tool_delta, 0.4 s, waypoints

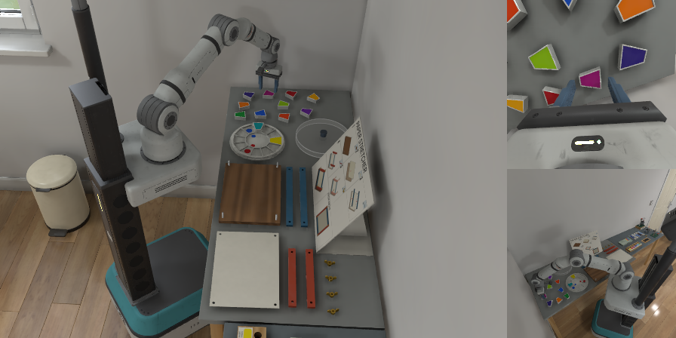R 82 1362 1953, 0 100 0, -93 0 37, 62. Base. Camera 1414, 1 69 72, 100 -1 0

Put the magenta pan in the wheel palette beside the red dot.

R496500501500500498500 B500500500
